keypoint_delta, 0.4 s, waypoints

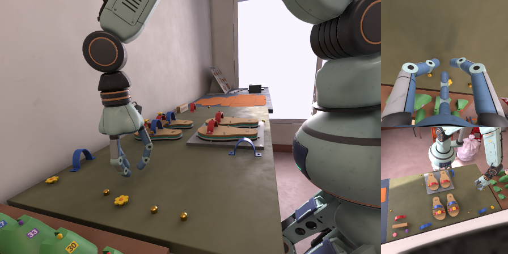R -160 211 411, 1 100 1, 78 0 -62, 25, tips 0 -20 146, 18 10 147, -18 11 147. Base. Camera 254, -2 29 96, 100 8 0

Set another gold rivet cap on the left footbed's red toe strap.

R453516450500500494495500503t500499500i500500499m500500500 B500500500
